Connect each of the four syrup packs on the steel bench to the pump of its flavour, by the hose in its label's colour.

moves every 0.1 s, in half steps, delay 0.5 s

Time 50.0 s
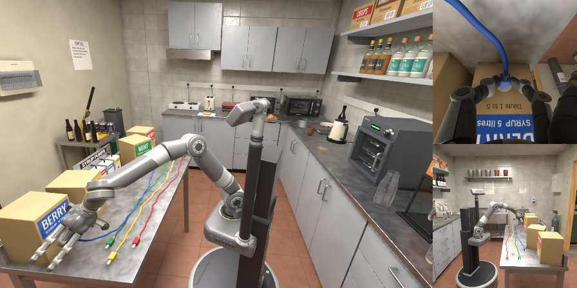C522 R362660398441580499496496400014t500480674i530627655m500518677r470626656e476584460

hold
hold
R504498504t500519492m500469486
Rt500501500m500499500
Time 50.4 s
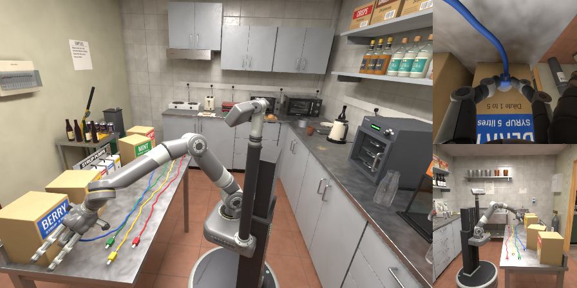C522 R362660398440580499497496400014t500481674i530627655m500518678r470626656e478583461

Rt500499500m500501500
Rt500498500m500502500
Rt500496499m500502499
hold
Rm500501499
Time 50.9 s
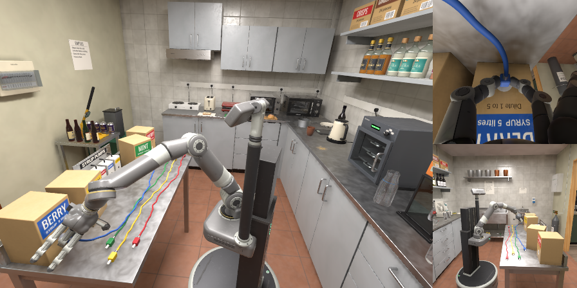C522 R362660398440580499497496400015t500480675i530627655m500518678r470626656e478583461

R500500502t500499500
Rt500501500
hold
R504500500
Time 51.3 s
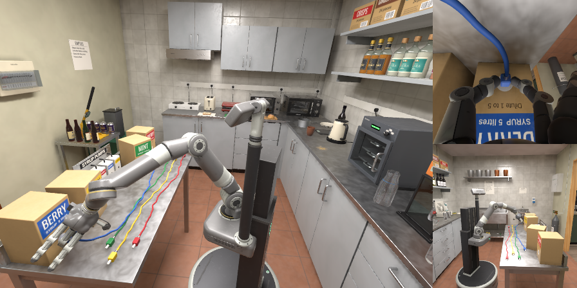C522 R363660398440580499496496400021t500478675i530627655m500522679r470626656e478583461

R510502499
R516502498
R521502496
R521502496t500499500m500501500
R516502498t500498501i500499501r500499500
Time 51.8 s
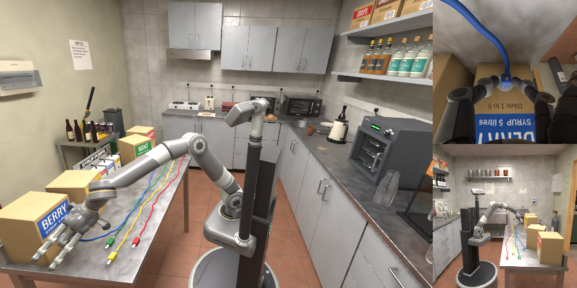C522 R363660398440580499496496400024t500476674i530627655m500524678r470626656e478583461

R510500499t500497501i500498502r500499501
Rm500501500
Rt500498501
hold
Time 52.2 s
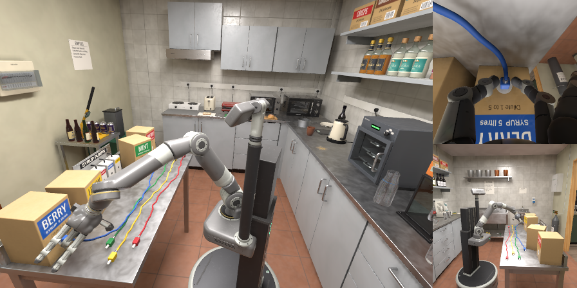C522 R366661398440580499496496400024t500477674i530627655m500524678r470626656e480582461

hold
Rt500504500m500495500
hold
Rt500504500m500495500
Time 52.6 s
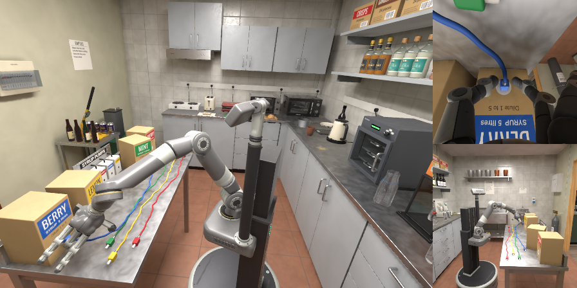C522 R368661398440580499496496400027t500474675i530625656m500525678r470625657e482581461

Rt500504500m500495500
Rt500504500m500495500
Rt500504500m500495500
Rt500504500m500495500
Rt500504500m500495500
Rt500504500m500499500
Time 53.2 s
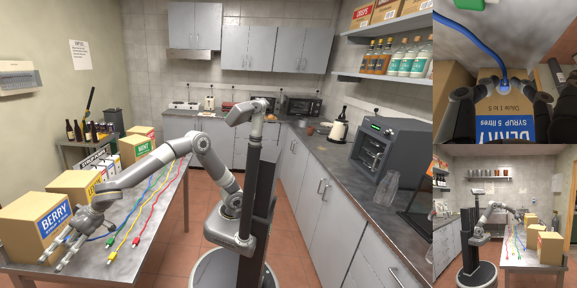C522 R368661398440580499496496400020t500477675i530625657m500521678r470625657e482581461

Rt500504501m500501500
Rt500499500m500498499
Rt500513494i500497502m500477489r500498502
Rt500526486i500494505m500457475r500494505
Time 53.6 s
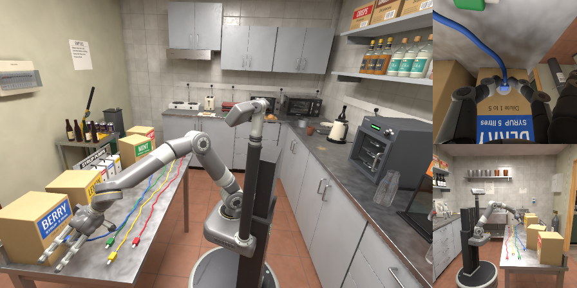C522 R368661398440580499496496400011t500481675i530625657m500515678r470625657e482581461

Rt500535478i500493506m500446460r500491507
Ri500492506r500492506
Ri500492506m500447461r500492506
Rt500534479i500492506r500492505
Ri500492505r500492505
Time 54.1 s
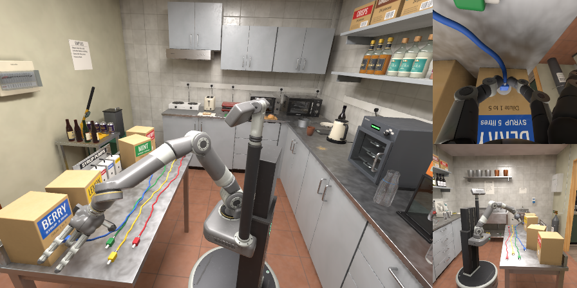C522 R368661398440580499496496400006t500485675i530624657m500514678r470625657e482581461

Ri500492505r500492505
Ri500492505r500492505
Ri500492505r500492505
R502498500i500492504r500492504
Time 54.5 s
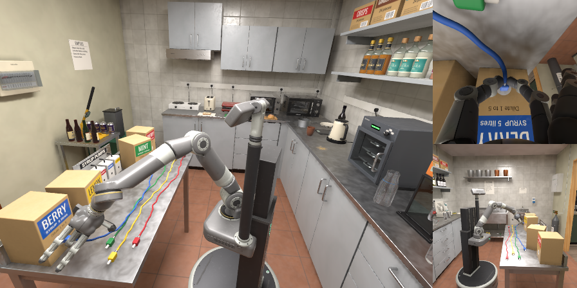C522 R368661398440580499496496400004t500486675i530614666m500513678r470613666e482581461

Ri500495502
Ri500497501r500496502
Ri500496501r500497501
hold
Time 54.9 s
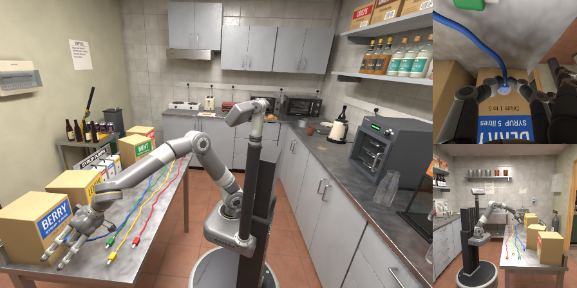C522 R368661398440580499496496400004t500486675i530606671m500513678r470605671e482581461

Ri500498501
R494498501
R486500500
R480500502
R474502503
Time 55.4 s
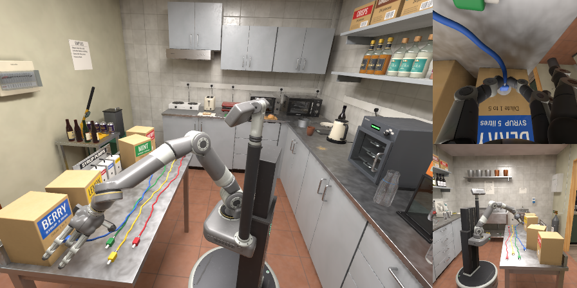C522 R368661398440580499496496400004t500486675i530596676m500513678r470595676e482581461

hold
R476502501
hold
hold
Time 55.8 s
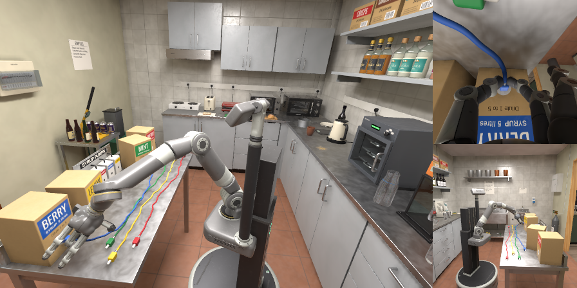C522 R368661397440580499496496400004t500486675i530595676m500513678r470595676e481581461

R468504503
R461506504
R461506504t500534480
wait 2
R474502503
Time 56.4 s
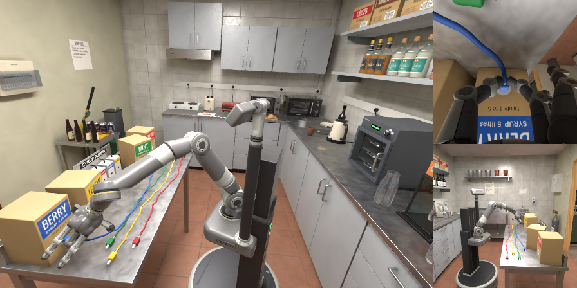C522 R367661397441580499496496400004t500486674i530595676m500513677r470595676e480582461

R484500502
R494498501
R504498502
R504498502
R502498502500500500500
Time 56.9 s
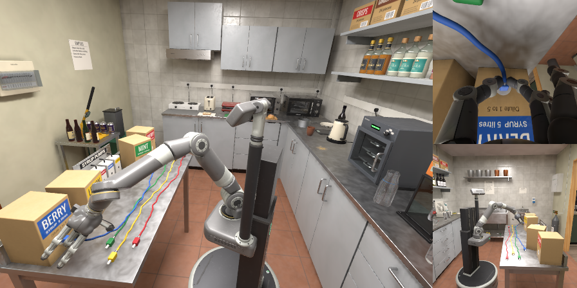C522 R367661397441581499496496400004t500485674i530595676m500513677r470595676e479582461

R502498502
R502498500
Rm500448462
R502498500t500523488i500508496m500461476r500508496
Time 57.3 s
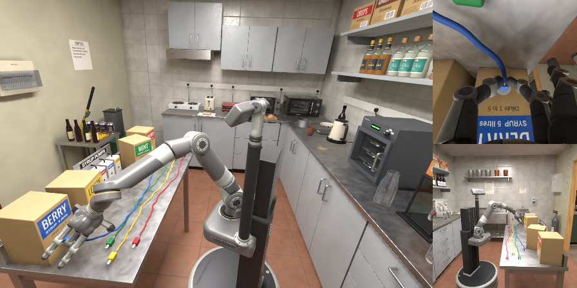C522 R367661397440580499497496400004t500485674i530595676m500513677r470595676e481581461

Rt500501498i500517491m500491494r500517491
R500498500t500485501i500522487m500514500r500523487
Rt500483502i500519487m500519501r500517489
R500498502t500482502i500514489m500521502r500514489
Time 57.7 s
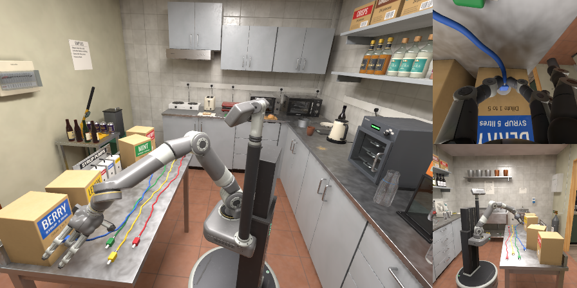C522 R367661397440580499497496400004t500485674i530595676m500513677r470595676e481581461

R500500504t500491501i500509493m500510501
R500500502t500497500m500502500r500506495
Rt500501500m500498500
R500500500
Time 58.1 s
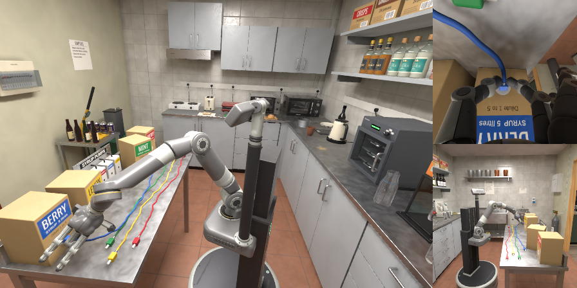C522 R367661397440580499497496400015t500479674i530613666m500517676r470614666e481581461

hold
hold
R504496500
R516484500
R528468499
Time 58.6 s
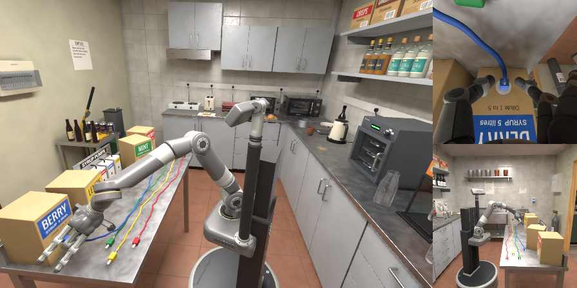C522 R367661397440580499497496400040t500467676i530625657m500531678r470625657e481581461

R544450507
R552440524500502500500
R548450560
R536468594500504498500
R524484613500504496500
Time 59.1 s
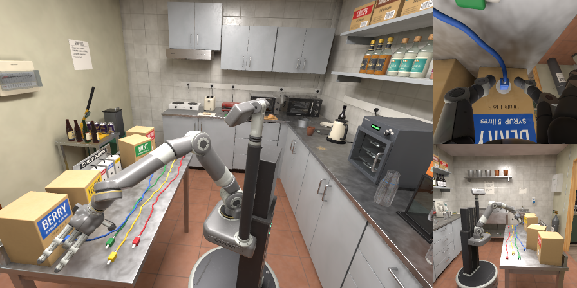C522 R369660397440580499497496400038t500468676i530625657m500530678r470625657e483580462

R519492617500504496500
R513498618501506494500
R511498618501506494500
R510500616501506494500
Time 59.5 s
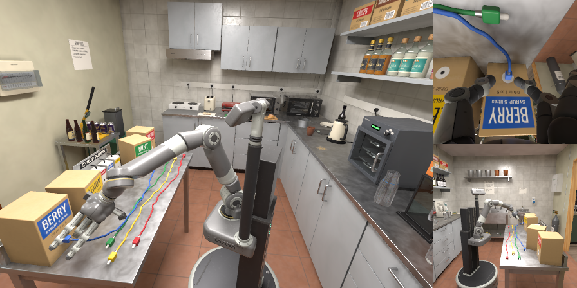C522 R379649404439579499496496400038t500468676i530625657m500530678r470625657e495573467

R512500616501506492500
R509500618501506492500
R509500618501506494500
R512500616501506494500
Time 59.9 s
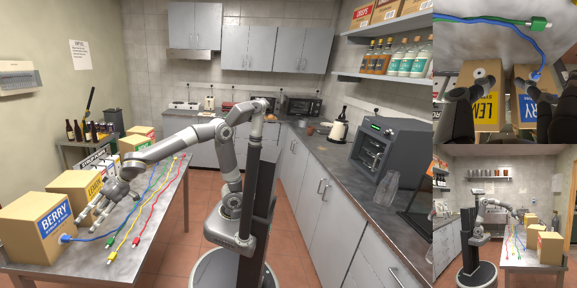C522 R384646429441581501493496400038t500468676i530625657m500530678r470625657e509569474

R512500616500506496500
R512498616500506498500
R514498616500506500500
R516498614502506502500
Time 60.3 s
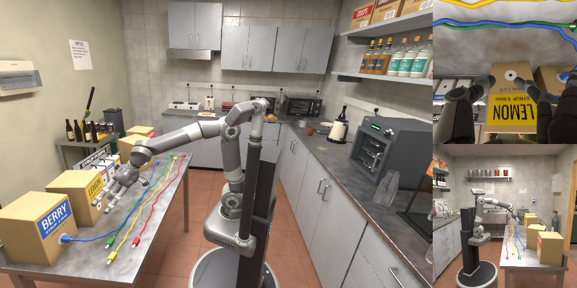C522 R386646458446584503488496401038t500468676i530625657m500530678r470625657e519567477

R516496614502506504500
R516496614502506504500
R516496616502506504500
R518496617501506506500
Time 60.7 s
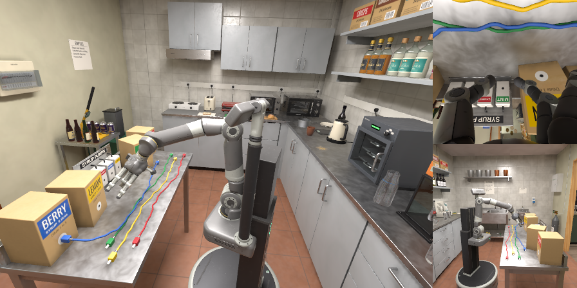C522 R389646481447585505485496401038t500468676i530625657m500530678r470625657e522567478

R518496615501506508500
R518498615501506506500
R518498615502506504500
R518502617502504504500
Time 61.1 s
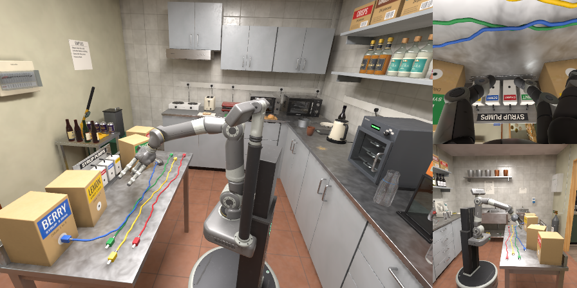C522 R392645507445583508481496402038t500468676i530625657m500530678r470625657e524567480

R516506614502504504500
R511518604502504502500
R504530589502504502500
R495542562
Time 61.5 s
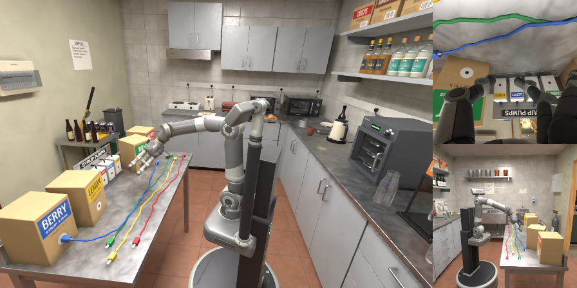C522 R396644533442581510477496403038t500468676i530625657m500530678r470625657e522567482

R488548533
R489538511
R492526503
hold
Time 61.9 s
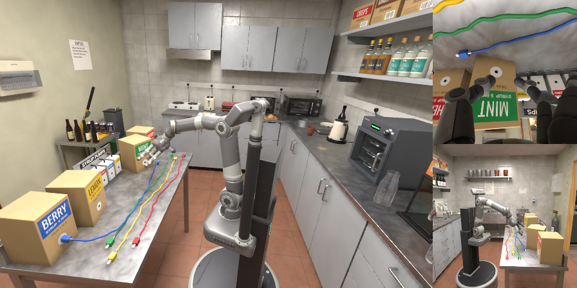C522 R399646557440579512474496403038t500468676i530625657m500530678r470625657e515568489

R498504498
hold
hold
hold
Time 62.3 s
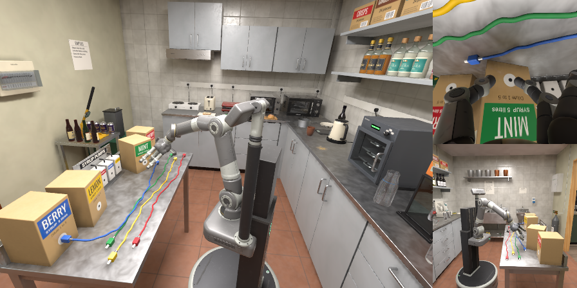C522 R397656567440579513473496404038t500468676i530625657m500530678r470625657e508570495

hold
hold
hold
R498500500
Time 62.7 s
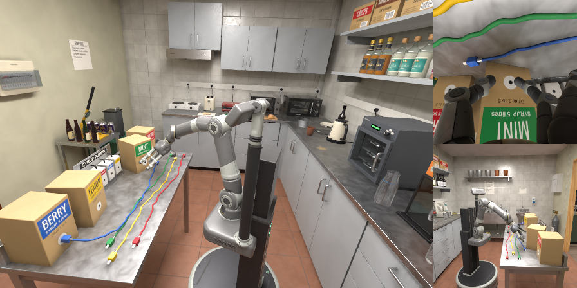C522 R397657567440579513473496404038t500468676i530625657m500530678r470625657e508570495

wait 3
R489502507
R476504514
R472506515500502500500
R479504512
R487500513502498502500
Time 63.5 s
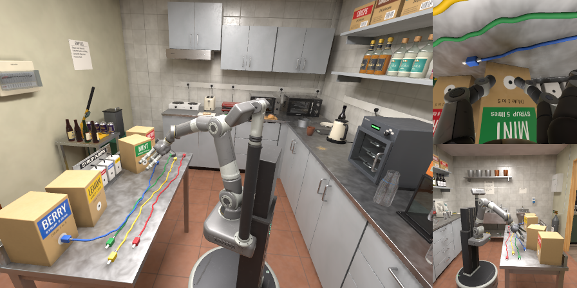C522 R396657567440579513473496404038t500468676i530625657m500530678r470625657e508570495

R490498515502492500500
R484496518500488500500
R477494524500486502500t500495501
R471494529502484504500t500493502
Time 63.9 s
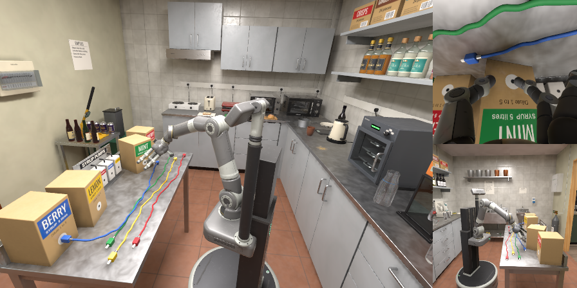C522 R391658569440579514473496404038t500468676i530625657m500530678r470625657e503572498

R465492530504480504500t500491503
R460494534504478502500t500489503
R460496534504478504500t500488504
R460496532504478504500t500486504
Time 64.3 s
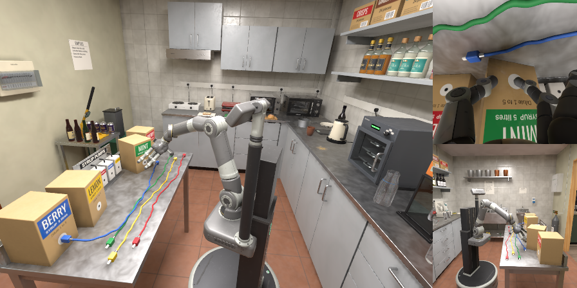C522 R391658572440580509478495403032t500474674i530625657m500530678r470625657e501574502

R463496530502478504500t500485504
R463498528502482504500t500484504
R467498523504484504500t500483504
R472500517504486502500t500482505
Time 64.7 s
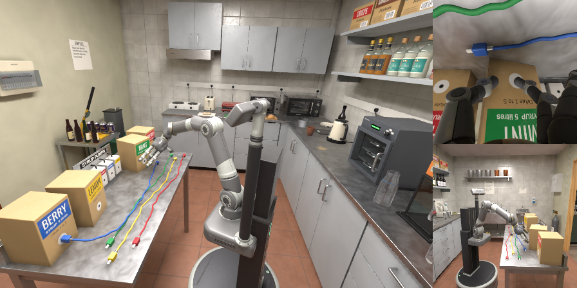C522 R388658578440580503489495401032t500475673i530625657m500530678r470625657e497577507

R474500513502490502500t500481505e495518530
R479500510502494504500t500480505
R487500507t500480504
R506498501t500480504e517496506
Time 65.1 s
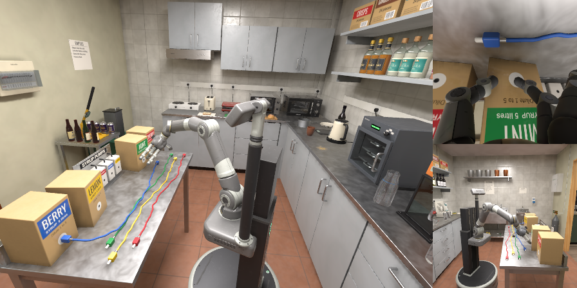C522 R383658584439579496500495400033t500474674i530625657m500530678r470625657e492582516

R528496499500500502500e534486502
R546494499492512497500e533480490
R551490495487526495500t500508498
R545492495481538492500t500513497
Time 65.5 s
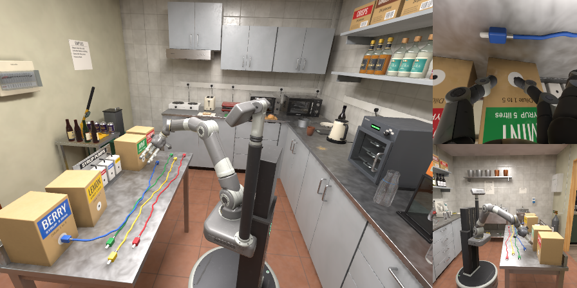C522 R382657586439579494505496400036t500471675i530625657m500530678r470625657e491585520

R539494494475546489500t500513497
R535496496475550487500t500508498
R531496495475550487500
R529496495477552489500
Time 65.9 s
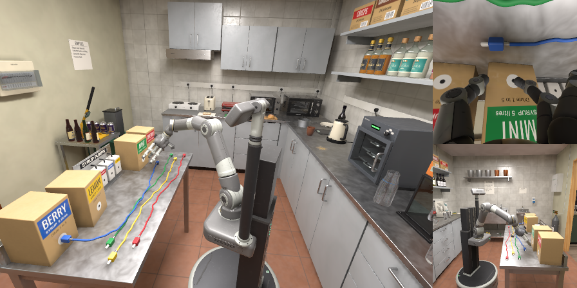C522 R389656585439579495498492400053t500453679i530625657m500530678r470625657e496582520

R529496495479552492500
R527496495479552492500
R526496497479554492500
R525498497481554494500
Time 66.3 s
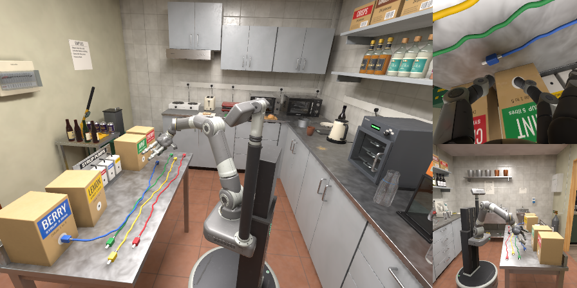C522 R397655584445583501462476410040t500466676i530625657m500530678r470625657e500577512

R525496495482554496500
R523496494482554496500
R523496496482554496500
R523496496484556498500
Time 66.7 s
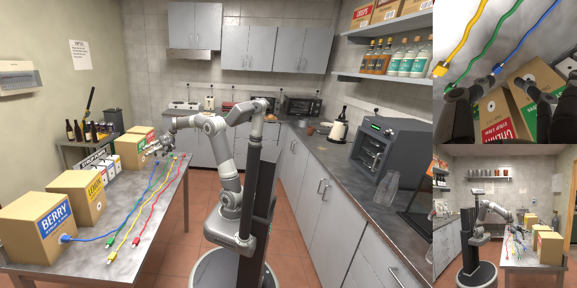C522 R404655584452587507429466438039t500467676i530625657m500530678r470625657e501575506

R523498496486556498500
R523498496488556501500
R521498496488556503500
R523496496488556503500
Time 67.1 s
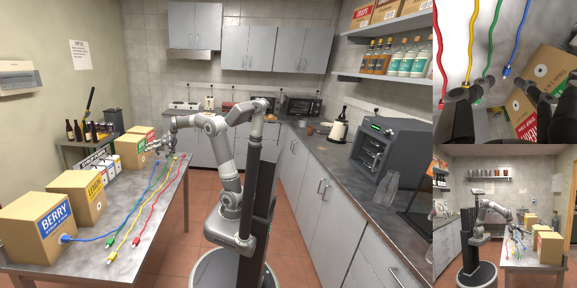C522 R409654583459590513410462478039t500467676i530625657m500530678r470625657e502573501

R521498496490556503500
R521498494489556505500
R523496494491556507500
R523498496493556507500
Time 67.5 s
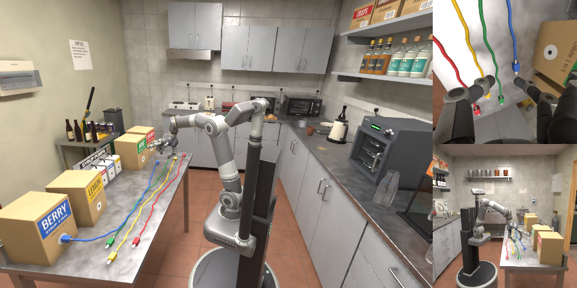C522 R414653582466592520410462522039t500467676i530625657m500530678r470625657e503572497

R521498494493556507500
R521498494495556510500
R523498494497556510500
R523496494497556512500
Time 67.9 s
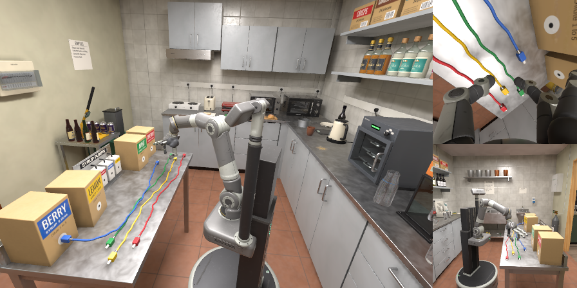C522 R419653581472593525430463561039t500467676i530625657m500530678r470625657e505571494

R519498494497556512500
R509498493498556514500
R497498492500556514500
R485500492502556514500
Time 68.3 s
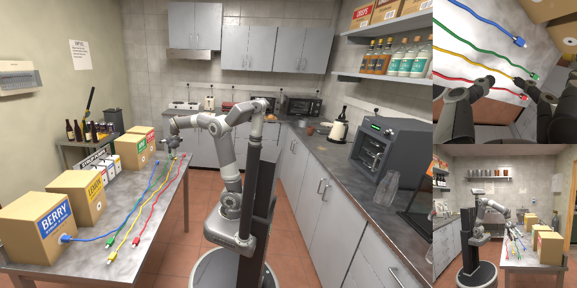C522 R425652580479592533470462587039t500467676i530625657m500530678r470625657e509569490

R476502495502554516500
R472504497504554519500
R472504499504554519500
R470504499506554521500
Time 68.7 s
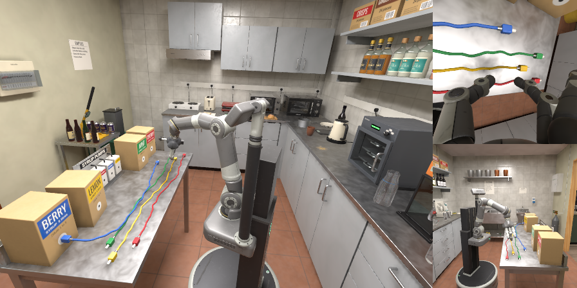C522 R428652579484591538508462592039t500467676i530625657m500530678r470625657e511569488

R472504499508554521500
R472504499508552521500
R468506499508552523500e452516483
R466506498510552523500
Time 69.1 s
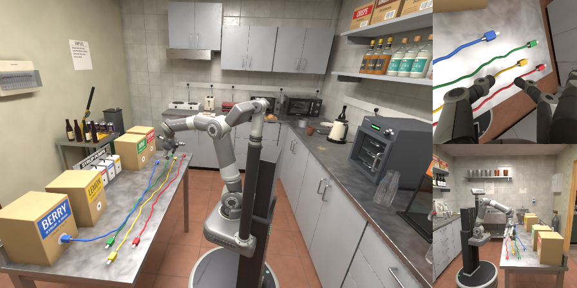C522 R423652578490588546550465579039t500467676i530625657m500530678r470625657e506570487

R464506498512550523500
R464508500512546523500
R466510500510542523500
R468514499508532519500
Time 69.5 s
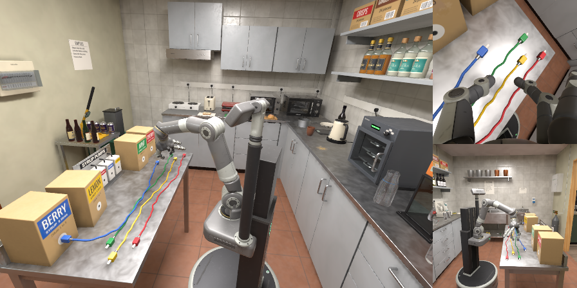C522 R416653578496585553582473550039t500467676i530625657m500530678r470625657e498572485

R472518503507522513500
R476520501503512506500
R482518502
R492510501
